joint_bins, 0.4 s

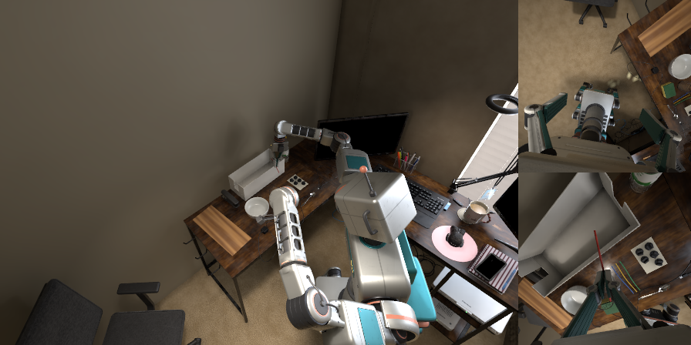R joints -18 91 34 82 135 -113 -80, 473 -694 178, 12 13 -98, -93 -33 -16, 3. L joints 141 9 -89 88 -90 121 -139, 419 -11 425, 0 0 -100, 0 -100 0, 144. Torso joints 214. Camera 412 604 1462, 9 -69 -72, -100 -7 -6

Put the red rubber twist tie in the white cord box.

68 190 117 67 147 174 140 9 128 128 128 128 128 128 128 255 128
